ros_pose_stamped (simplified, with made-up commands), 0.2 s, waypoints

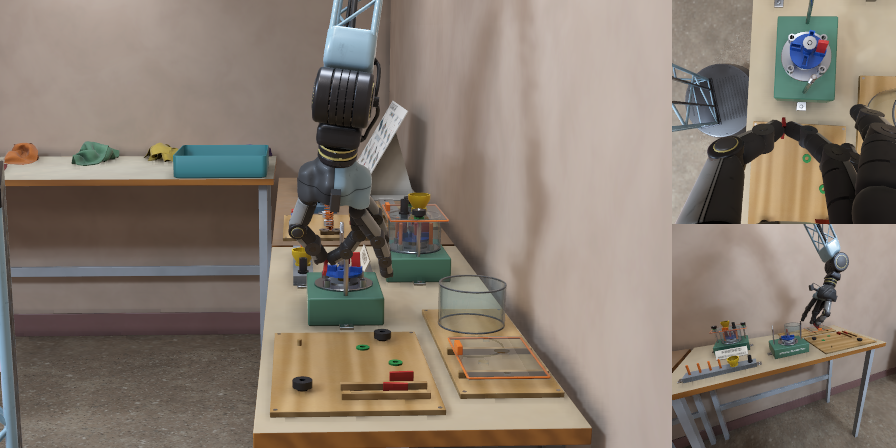R 458 -232 136, 4 40 -92, 96 -27 -7, 0, tips 0 -12 175, 30 94 176, 0 9 178, -30 95 176. Camera 5 -1648 484, 31 93 -20, 95 -31 0
pose: {position: {x: 0.4584, y: -0.2316, z: 0.1355}, orientation: {x: -0.785, y: -0.586, z: -0.137, w: 0.149}}
gripper: {position: 0.0000}
thumb: {thumb_x: 0.0000, thumb_y: -0.0118, thumb_z: 0.1750}
index: {index_x: 0.0303, index_y: 0.0944, index_z: 0.1761}
middle: {middle_x: 0.0000, middle_y: 0.0094, middle_z: 0.1775}
ring: {ring_x: -0.0303, ring_y: 0.0950, ring_z: 0.1759}

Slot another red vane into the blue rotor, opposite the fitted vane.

pose: {position: {x: 0.4643, y: -0.2025, z: 0.1519}, orientation: {x: -0.858, y: -0.448, z: -0.195, w: 0.156}}
gripper: {position: 0.0003}
thumb: {thumb_x: 0.0000, thumb_y: 0.0139, thumb_z: 0.1611}
index: {index_x: 0.0303, index_y: 0.0952, index_z: 0.1760}
middle: {middle_x: 0.0000, middle_y: -0.0290, middle_z: 0.1531}
ring: {ring_x: -0.0303, ring_y: 0.0953, ring_z: 0.1759}
